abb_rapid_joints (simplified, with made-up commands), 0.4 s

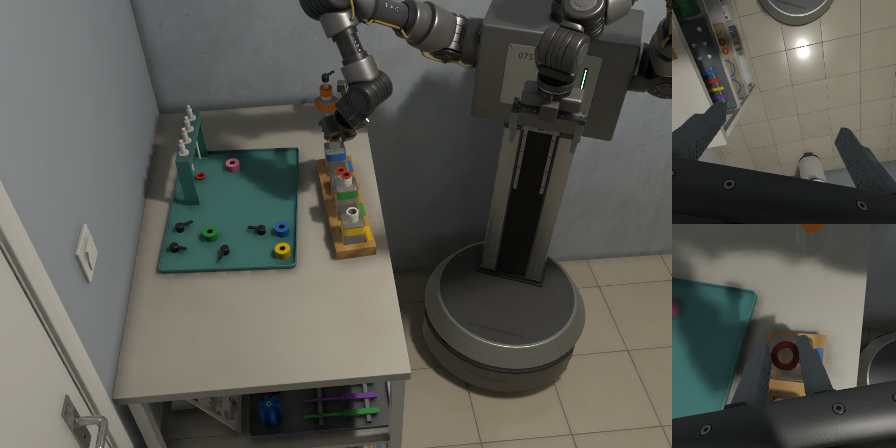R joints -43 140 13 135 -72 14 111, 266 -508 150, -42 -44 -79, -72 70 0, 27. L joints 158 -5 -137 94 -27 64 -162, 457 22 399, 0 0 -100, 0 100 0, 110. Torso joints 742. Base. Camera 1636 48 1289, -65 -27 -71, -35 94 -4
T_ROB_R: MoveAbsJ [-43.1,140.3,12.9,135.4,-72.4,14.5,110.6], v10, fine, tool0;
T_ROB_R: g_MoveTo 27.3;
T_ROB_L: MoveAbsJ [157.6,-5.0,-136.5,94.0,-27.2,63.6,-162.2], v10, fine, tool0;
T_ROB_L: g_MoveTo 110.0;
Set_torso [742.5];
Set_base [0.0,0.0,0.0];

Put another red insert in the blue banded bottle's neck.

T_ROB_R: MoveAbsJ [-43.1,140.2,12.8,135.5,-72.4,14.4,110.7], v10, fine, tool0;
T_ROB_R: g_MoveTo 39.3;
